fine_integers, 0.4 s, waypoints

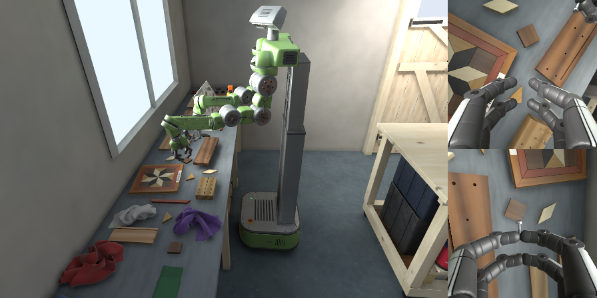R 517 145 949, 34 13 -93, 94 -6 34, 0, tips 18 -10 130, 18 4 130, -18 5 131, -18 -6 131. L 513 332 952, -6 -33 -94, -83 -50 23, 16, tips 18 16 146, 18 -16 147, -18 -15 146, -18 16 146. Base. Camera 114 1541 1729, 12 -85 -51, -99 -11 -5
51723,14469,94866,21277,20461,5167,0,1810,-1020,13015,1842,438,13035,-1842,547,13067,-1842,-617,13056,51286,33182,95176,24729,-13487,1518,1604,1796,1637,14618,1842,-1566,14651,-1842,-1543,14627,-1842,1555,14646,0,0,0

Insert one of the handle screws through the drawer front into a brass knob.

60066,10899,96577,18870,18745,10172,23,1811,-799,12906,1842,3,12777,-1842,-79,12712,-1842,-105,12755,56528,23536,97088,21576,-10750,2914,1613,1793,1614,14605,1842,-1576,14647,-1842,-1552,14623,-1842,1565,14642,-3,3,2
